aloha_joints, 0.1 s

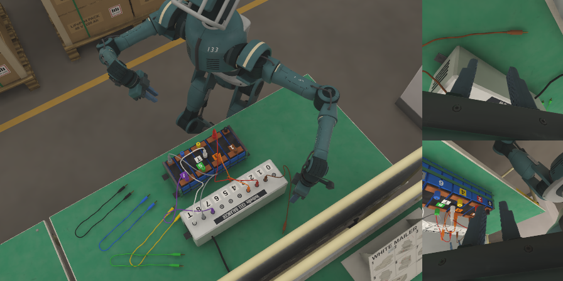R joints 78 29 -54 100 112 -102 -48, 385 -48 274, -31 44 -84, -82 -57 0, 20. L joints 89 97 -86 77 -80 81 -101, 362 634 156, 24 -11 -96, 96 17 22, 44. Torso joints 367. Base. Camera 938 740 1617, -35 -31 -88, -61 79 -4
[1.551, 1.686, -1.509, 1.350, -1.392, 1.416, -1.757, 0.40, 1.361, 0.510, -0.940, 1.746, 1.952, -1.773, -0.846, 0.19, 0.367, 0.000, 0.000, 0.000]

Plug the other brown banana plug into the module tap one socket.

[1.510, 1.690, -1.559, 1.257, -1.227, 1.295, -1.561, 0.40, 1.360, 0.522, -0.934, 1.753, 1.960, -1.780, -0.849, 0.19, 0.367, 0.000, 0.000, 0.000]
